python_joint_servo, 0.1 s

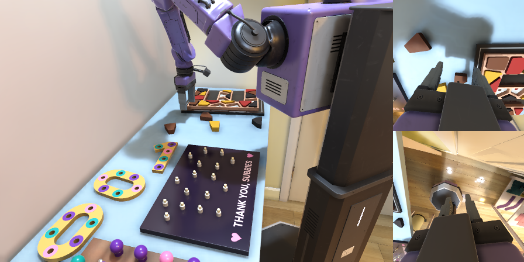R joints 163 0 -21 134 20 -35 -9, 353 -349 143, 0 0 -100, -21 -98 0, 33. L joints 140 29 12 114 -41 -44 92, 458 273 75, 1 0 -100, 72 -70 1, 73. Torso joints 742. Base. Camera -458 569 473, 82 -29 -49, -37 -93 -6
right.servo_j([2.845, 0.004, -0.360, 2.343, 0.353, -0.607, -0.150])
right.gripper.move(0.033)
left.servo_j([2.436, 0.501, 0.201, 1.981, -0.707, -0.771, 1.606])
left.gripper.move(0.073)
torso.move(0.742)
base.move(0.000, 0.000, 0.000)

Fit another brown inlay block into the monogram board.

right.servo_j([2.845, 0.003, -0.360, 2.343, 0.353, -0.606, -0.150])
left.servo_j([2.584, 0.550, -0.055, 2.100, -0.705, -0.661, 1.745])
